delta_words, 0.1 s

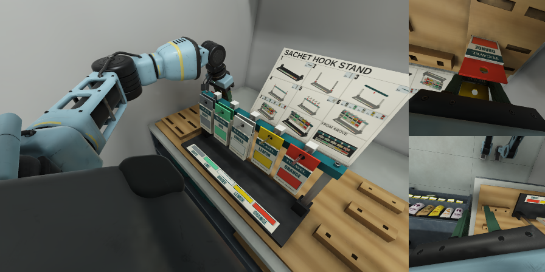R 313 227 -42, 0 100 0, -85 0 52, 32. L 88 346 646, 30 93 24, -62 0 78, 54. Base. Head 51 41. Camera 1296, 0 66 75, 100 0 0

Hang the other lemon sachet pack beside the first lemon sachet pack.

L up 15 close 10 B500500500 E500500
